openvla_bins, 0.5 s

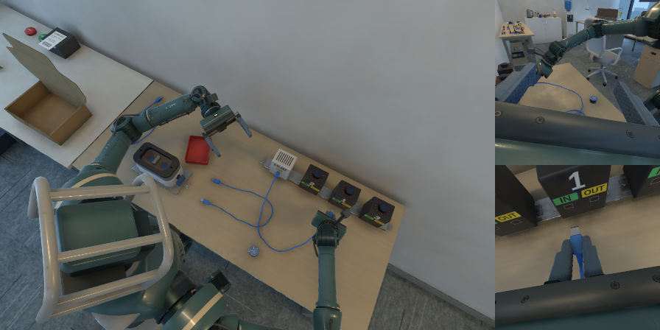R 316 196 1061, 33 -18 93, 84 50 -20, 15. L -46 -71 899, 54 79 -29, -84 54 -9, 110. Base. Camera 1889, 5 -45 -89

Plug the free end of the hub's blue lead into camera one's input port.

134 119 142 130 124 121 0 128 128 128 128 128 128 255 128 128 128
